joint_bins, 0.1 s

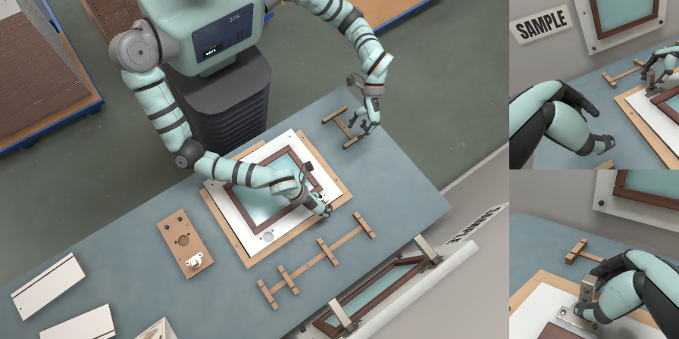R joints 48 12 -33 72 45 -60 72, 598 33 52, 0 57 -82, 100 -3 -2, 27, tips 13 19 105, 20 59 106, 5 59 106. L joints 22 48 -8 118 80 -83 69, 480 223 151, 0 -49 -87, -100 0 0, 19, tips 12 -17 105, 13 -61 105, 6 -37 62. Torso joints 278. Base. Camera 681 -288 1027, -29 19 -94, 55 83 0

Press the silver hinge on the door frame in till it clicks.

132 131 123 126 131 127 130 84 128 128 128 128 128 128 128 128 128 128 128 128 128 128 128 128 61 128 128 128 128 128 128 128 128 128 128 128 128 128
